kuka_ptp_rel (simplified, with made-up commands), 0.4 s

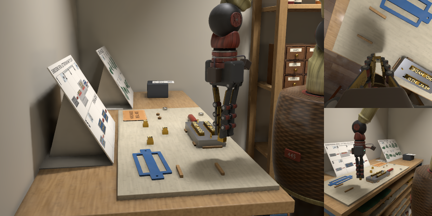R joints -2 5 38 102 2 34 -8, 510 23 936, 1 2 -100, 16 -99 -1, 14. Torso joints 240. Base. Camera 1088 714 1197, -48 -85 -22, -87 50 -1

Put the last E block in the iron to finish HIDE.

PTP_REL {A1 11.16, A2 -5.07, A3 1.87, A4 6.13, A5 -0.16, A6 -3.04, A7 -51.43}
GRIP(9.7)
